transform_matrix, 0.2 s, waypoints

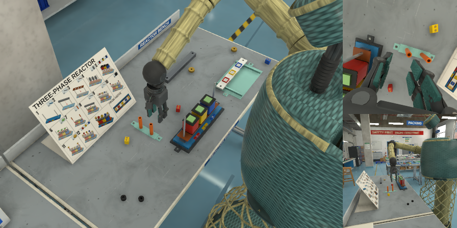R 564 101 140, -1 -1 -100, 99 12 -1, 42. Base. Camera -100 744 1253, 43 -47 -77, -74 -68 0
matrix: -0.124 0.992 -0.011 0.564 0.992 0.124 -0.007 0.101 -0.005 -0.012 -1.000 0.140; gripper: 0.042
base: 0.000 0.000 0.000

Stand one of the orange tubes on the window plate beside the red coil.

matrix: -0.125 0.992 -0.005 0.578 0.992 0.125 -0.001 0.131 -0.001 -0.005 -1.000 0.122
